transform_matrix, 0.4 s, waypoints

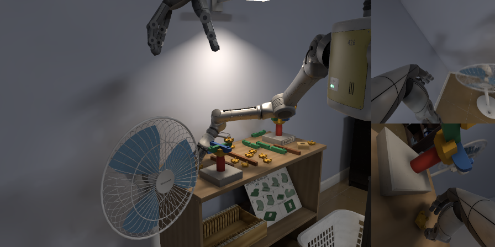R 575 -525 47, 47 -7 -88, 32 94 9, 43, tips 14 21 134, 25 81 136, 7 80 135, -11 44 71. L 599 268 630, 0 0 -100, -100 0 0, 104, tips 9 10 133, 25 -112 135, 6 -113 135, -11 -113 131. Base. Camera 586 893 629, 3 -97 -26, -100 -2 -5
right matrix: -0.823 0.318 0.471 0.575 0.323 0.944 -0.073 -0.525 -0.467 0.092 -0.879 0.047; gripper: 0.043; thumb: 0.014 0.021 0.134; index: 0.025 0.081 0.136; middle: 0.007 0.080 0.135; ring: -0.011 0.044 0.071
left matrix: 0.001 -1.000 -0.001 0.599 -1.000 -0.001 0.001 0.268 -0.001 0.001 -1.000 0.630; gripper: 0.104; thumb: 0.009 0.010 0.133; index: 0.025 -0.112 0.135; middle: 0.006 -0.113 0.135; ring: -0.011 -0.113 0.131
base: 0.000 0.000 0.000

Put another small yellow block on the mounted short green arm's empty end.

right matrix: -0.826 0.311 0.471 0.576 0.317 0.946 -0.070 -0.526 -0.467 0.092 -0.880 0.018; gripper: 0.045; index: 0.025 0.082 0.136; ring: -0.011 0.043 0.071
left matrix: 0.002 -1.000 0.000 0.599 -1.000 -0.002 0.001 0.268 -0.001 0.000 -1.000 0.630
